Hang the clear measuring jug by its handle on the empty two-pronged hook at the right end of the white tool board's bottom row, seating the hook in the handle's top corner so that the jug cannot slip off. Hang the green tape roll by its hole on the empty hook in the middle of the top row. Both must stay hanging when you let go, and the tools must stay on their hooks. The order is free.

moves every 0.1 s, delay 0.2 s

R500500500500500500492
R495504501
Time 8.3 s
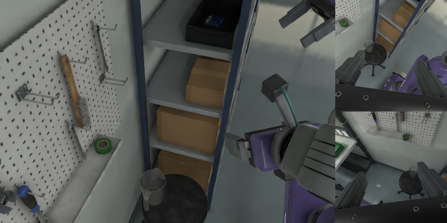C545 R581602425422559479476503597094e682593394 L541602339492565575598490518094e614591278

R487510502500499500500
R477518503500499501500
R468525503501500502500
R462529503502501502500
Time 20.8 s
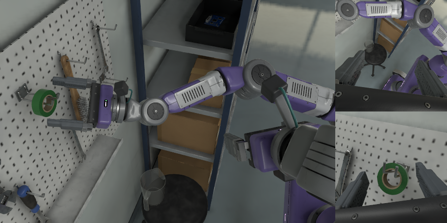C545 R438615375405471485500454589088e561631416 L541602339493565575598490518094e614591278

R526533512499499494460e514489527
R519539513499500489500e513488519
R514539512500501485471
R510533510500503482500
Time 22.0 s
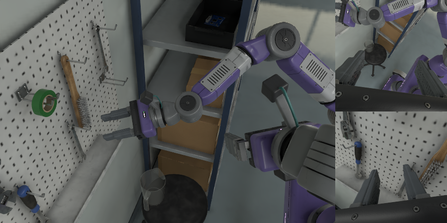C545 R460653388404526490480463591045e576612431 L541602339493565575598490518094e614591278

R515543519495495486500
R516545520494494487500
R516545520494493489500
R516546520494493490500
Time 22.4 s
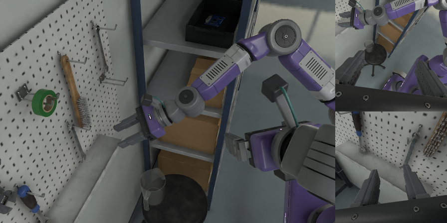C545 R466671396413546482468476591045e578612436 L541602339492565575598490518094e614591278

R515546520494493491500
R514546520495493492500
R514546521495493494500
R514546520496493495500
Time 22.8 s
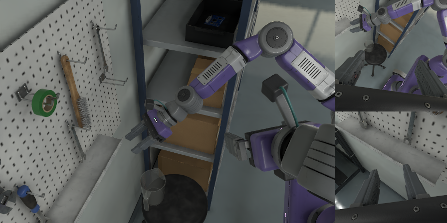C545 R473691404424556468456490589045e578621446 L541602339492565575598490518094e614591278

R513547520496494496500
R512547518497495498500
R512547518498496499500
R511547518499497499500
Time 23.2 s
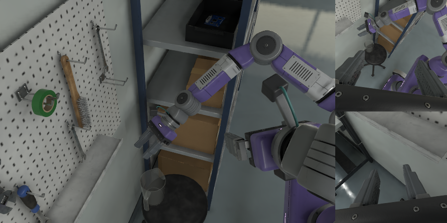C545 R479711413432560457447499585045e578634456 L541602339492565575598490518094e614591278

R510548517499498500500
R509549515500500502500
R508549514502502503500
R507549512504504505500
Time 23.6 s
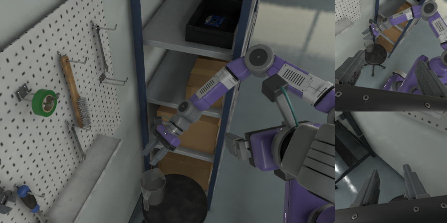C545 R484732421435560453442502582045e580652463 L541602339492565575598490518094e614591278

R506550511504506506500
R506550512504506505500
R507547513503505503500
R507537510
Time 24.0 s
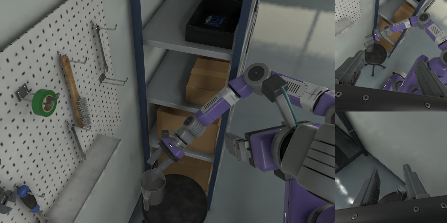C545 R487754426429557459447495584045e586676467 L541602339492565575598490518094e614591278

R505525507501501499500
R503512504
hold
hold
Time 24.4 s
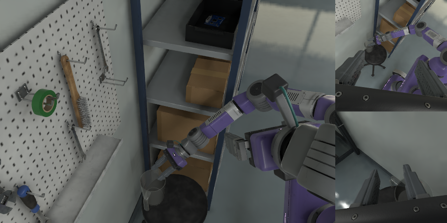C545 R490770431426557463450491586045e591691464 L541602339492565575598490518094e614591278

hold
hold
R499505499e500505500 L500505500e500505500
R499513500e500513500 L500513500e500513500
R500521500e500521500 L500520500e500520500
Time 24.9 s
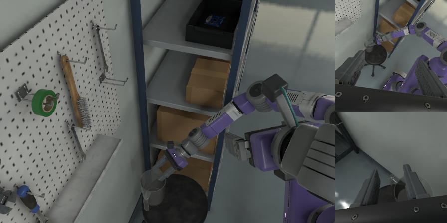C545 R490771431426557464451491586045e591691464 L541602339492565575598490518094e614591278

R500525500e500525499 L500525500e501522499
R500526500e500526498 L500526500e501522499
R500523500e500523499 L500523500e501521499
R500520500e500520500 L500521500e500520500
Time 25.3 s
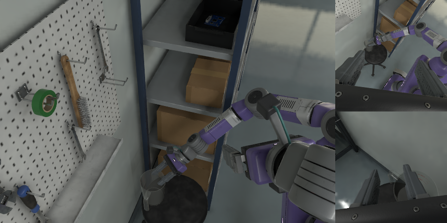C545 R490781431426557464450491586045e591699463 L541612339492565575598490518094e614599278

R500519500e500519501 L500520500e500520500
R500516500e500516503 L500516500e499520501
R500508500e500509503 Le498514502
Re500503502 L500501500
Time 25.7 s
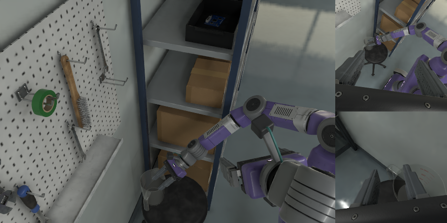C545 R490789431426557464451491586045e591709463 L541621339492565575598490518094e614608278

L500500500
hold
hold
R499509500
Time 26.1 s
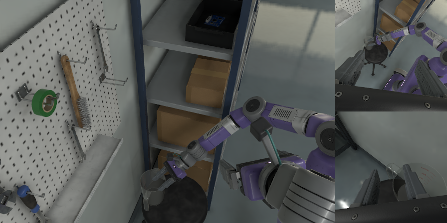C545 R490790431426557464451491586045e591711464 L541622339493565575598490518094e613611278

R498517501
R496523501500499500500
R495525501
R496524500
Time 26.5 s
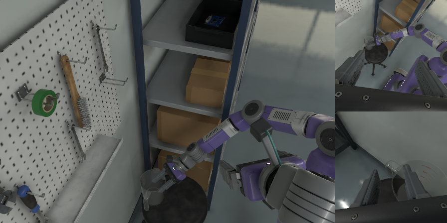C545 R489795431426557463450491586045e590714462 L541622339492565575598490518094e614611278

R497521499500500500500
R498518499
R498515499
R498508499
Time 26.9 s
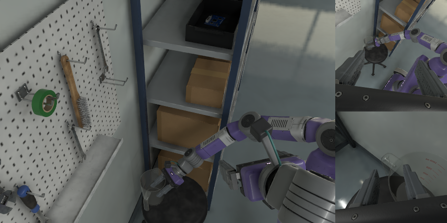C545 R487805431427557463449491586045e587721454 L541622339492565575598490518094e614611278

R499502499
hold
R500500501500500500460
R500500501500500500460
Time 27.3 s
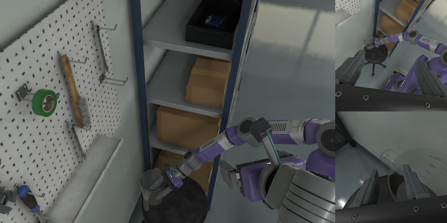C545 R487808430427557463450491586045e585724449 L541622339492565575598490518094e614611278

R500500500500500500460
hold
R500500500500500500470
hold
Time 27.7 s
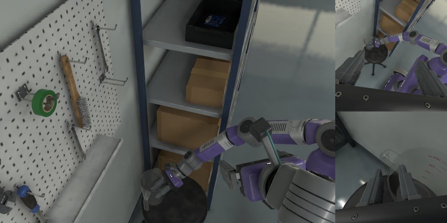C545 R487808431427557463450491586023e585724449 L541622339492565575598490518094e614611278

hold
hold
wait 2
R504491500
R509481500
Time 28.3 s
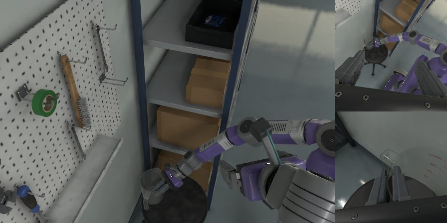C545 R487808431427557463450492586012e585724449 L541622339492565575598490518094e614611278

R513470500
R514463498
R512456499
R508451500498500500500
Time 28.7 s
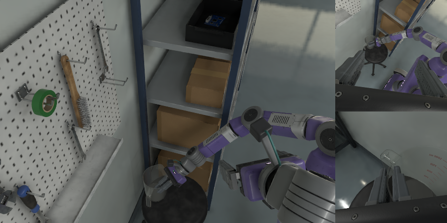C545 R491798431427557463450491586012e590718459 L541622339493565575598490518094e614611278

R503447502494501502500
R500446504489502503500
R497446506485503504500
R496447508483504504500
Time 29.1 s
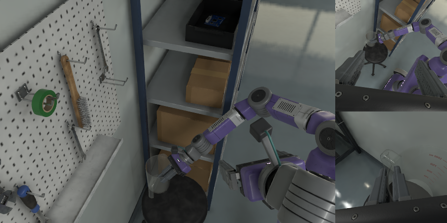C545 R494777431425554461451496587012e596704471 L541622339493565575598490518094e614611278

R495448509482505505500
R495448509482505505500
R497449509482505505500
R497448509482504505500
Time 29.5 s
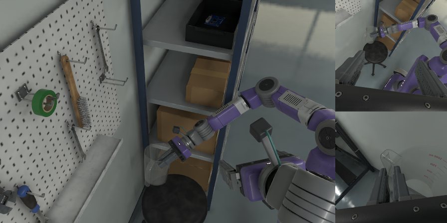C545 R492755434420539454457516589012e602696476 L541622339493565575598490518094e614611278

R498448509482504505500
R499448510482505504500
R500449510482505504500e518500506
R501448510482505505500
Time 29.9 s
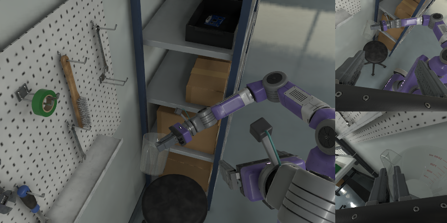C545 R491732438415521452461537584012e608692480 L541622339493565575598490518094e614611278

R502448510481505505500
R502448510481505505500
R503449510482505505500
R504449511482505505500
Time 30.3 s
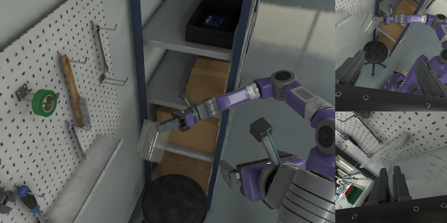C545 R492710442411502455464557574012e616692482 L541622339493565575598490518094e614611278

R504448511482504505500
R502449511482504504500
R497452511484504504500
R492457511487504504500
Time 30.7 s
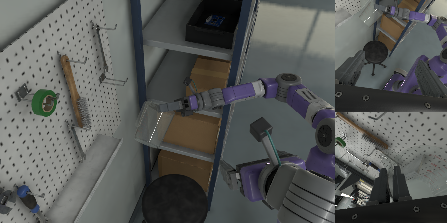C545 R493688447408485463465573559012e621695483 L541622339493565575598490518094e614611278

R485463510490503503500
R482469508492502502500
R483475507495502502500
R486481505496501501500
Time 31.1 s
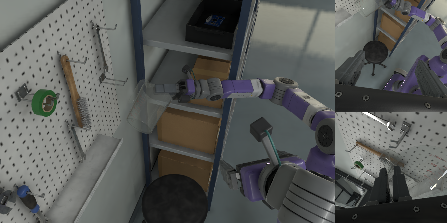C545 R489670451408475471464581546012e617699481 L541622339492565575598490518094e614611278

R492489503
R497496501
hold
hold
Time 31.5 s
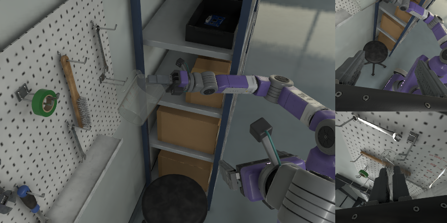C545 R484663453407473473464583543012e611696480 L541622339492565575598490518094e614611278

R494500501499500501500
R487501502499499501500
R485502502
R488503504
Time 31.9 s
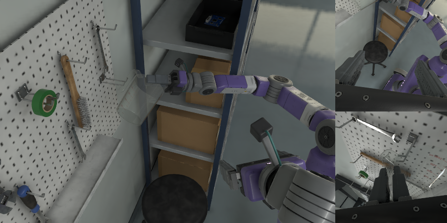C545 R482663453408473473463583542012e610695480 L541622339492565575598490518094e614611278

R490504504
R490504504
R490505503
R491506503
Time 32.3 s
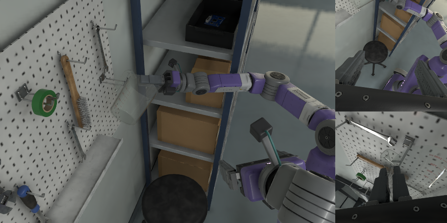C545 R477665455408473472463583542012e605691479 L541622339492565575598490518094e614611278

R491506502502500501500
R491504501505500502500
R493502500508499503500
R494502499510498503500
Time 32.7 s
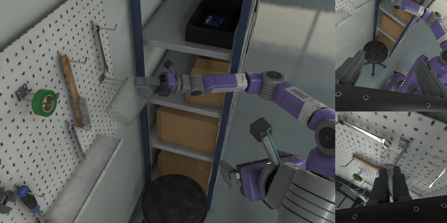C545 R473668456408472472462581544012e602688478 L541622339492565575598490518094e614611278

R494502500511497503500
R495501499511497504500
R497502499510498503500
R498504500509499502500
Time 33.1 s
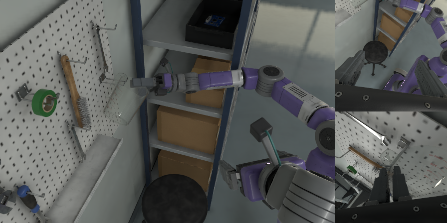C545 R470668456410473464457572554012e598682476 L541622339492565575598490518094e614611278

R499504500507498503500
R499505500507498503500
R499504500507498502500
R499503500506498502500
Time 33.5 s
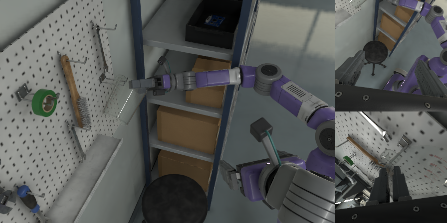C545 R469670456413474459452563562012e595679475 L541622339492565575598490518094e614611278

hold
hold
hold
R500500499500500500528
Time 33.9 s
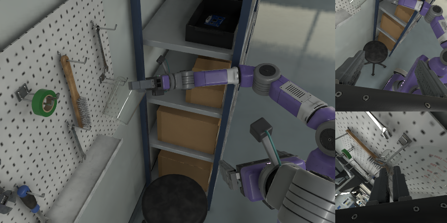C545 R469671456414476455450557565012e593678474 L541622339492565575598490518094e614611278

hold
hold
R500500500
hold
hold
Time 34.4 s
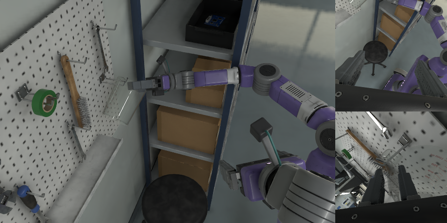C545 R469671456414476455450557565035e593678474 L541622339492565575598490518094e614611278

R503500503500502500500
R508498508500505500500
R515497514500509500500
R521496517500512500500
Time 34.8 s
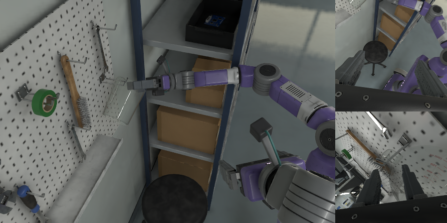C545 R469671456414476456451557565040e594678474 L541622339493565575598490518094e614611278

R528496510500512500500
R534494495500509500500
R537492485500507500500
R537492481500506500500
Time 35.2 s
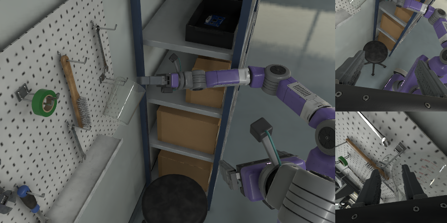C545 R478670461408476470462558572040e607685480 L541622339493565575598490518094e614611278

R533494482500505500500e518545491
R525495486500503500500e512529492
R515497491500502501500e507516495
R506500496e502507498
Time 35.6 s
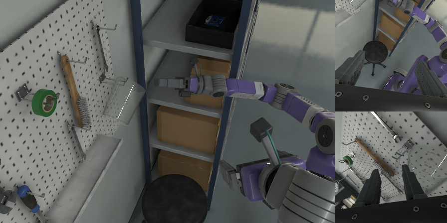C545 R494667454405476479469558576040e619706479 L541622339493565575598490518094e614611278

R500500499500500500500e500501500
Re499499500
hold
hold
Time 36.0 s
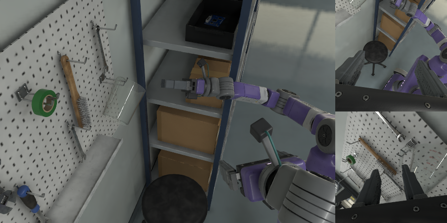C545 R498666452405476481470557576040e621711478 L541622339492565575598490518094e614611278

hold
R500500500
hold
hold
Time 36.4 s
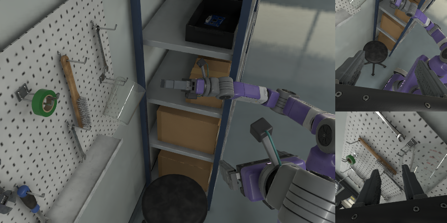C545 R497666452405476481470557576040e620711478 L541622339492565575598490518094e614611278

hold
hold
hold
hold
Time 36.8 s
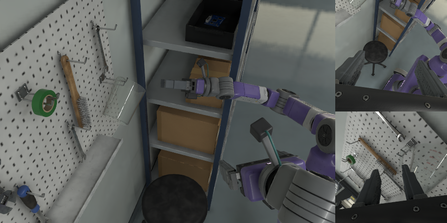C545 R497666452405476481470557576040e620711478 L541622339492565575598490518094e614611278

done
